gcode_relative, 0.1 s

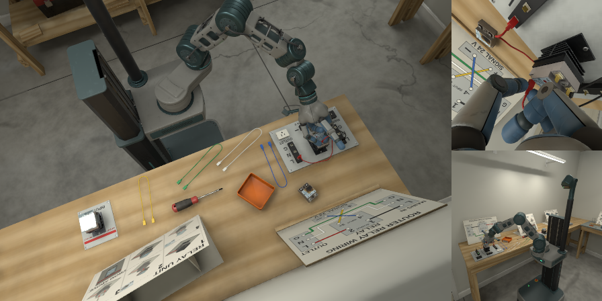R 498 -421 963, 8 -70 -71, 99 11 0, 4, tips 0 -10 158, -24 0 99, 0 13 157, -126 0 136. Base. Camera 77 -739 1996, 8 38 -92, 93 -37 -7

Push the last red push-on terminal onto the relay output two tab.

G91 G1 X0.1 Y-0.1 Z-0.8 A0.0 B0.0 C0.0 S0.0
M100 (base) 0.1 0.0 0.0
